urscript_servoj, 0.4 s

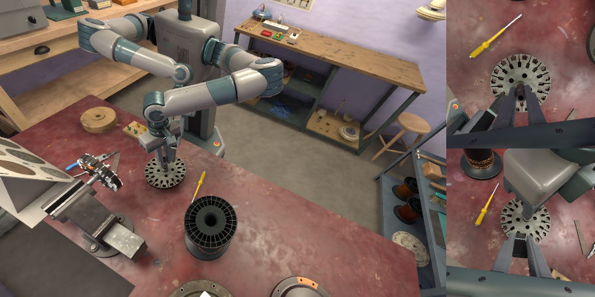R joints 105 -15 -95 92 -106 81 -94, 527 275 126, 47 15 -87, 40 -91 6, 25. L joints 118 44 -121 101 -73 76 122, 611 291 101, 0 0 -100, 96 -29 0, 18. Torso joints 543. Base. Camera 961 637 747, -62 -22 -75, -46 88 13
servoj([1.8319, -0.2668, -1.6563, 1.6075, -1.8437, 1.4159, -1.6419]) # right
rq_move(205) # right
servoj([2.0521, 0.7676, -2.1133, 1.7586, -1.2714, 1.3290, 2.1362]) # left
rq_move(218) # left
set_torso([0.543])
set_base([0.000, 0.000, 0.0000])

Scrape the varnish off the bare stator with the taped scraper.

servoj([1.8197, -0.1828, -1.6537, 1.6833, -1.8482, 1.3522, -1.7891]) # right
rq_move(224) # right
servoj([1.9967, 0.7929, -2.0227, 1.7596, -1.3098, 1.3811, 1.1581]) # left
rq_move(255) # left
